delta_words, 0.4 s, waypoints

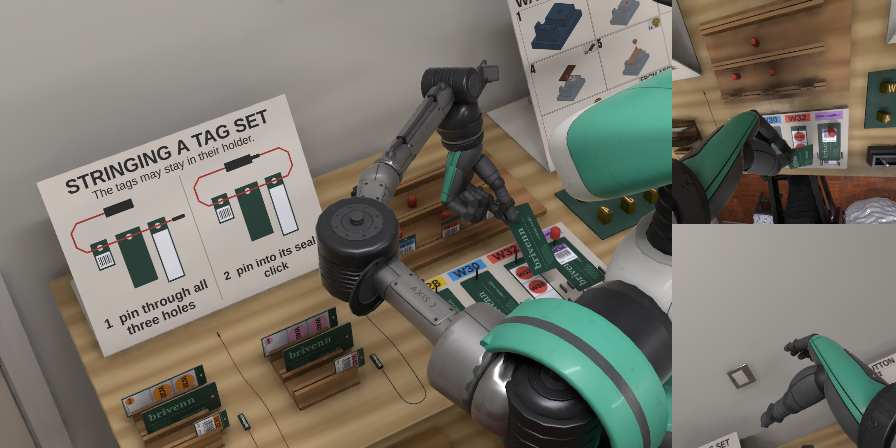R 187 671 1222, -92 34 21, 10 -31 94, 96, tips 15 -12 123, 21 106 124, 4 106 125, -13 107 122, -28 104 102. L 180 1032 1087, 66 59 -46, 54 -80 -26, 0, tips 15 -40 125, 17 -51 125, 6 -45 64, -10 -41 58, -21 -41 52. Camera 1995, -5 69 73, 100 7 0

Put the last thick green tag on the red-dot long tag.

R right 0 L right 3 down 24 near 9 tipnear 4 ccw 1 tipright 1 open 1t502491497i502507497m500500500r500499499l501501500
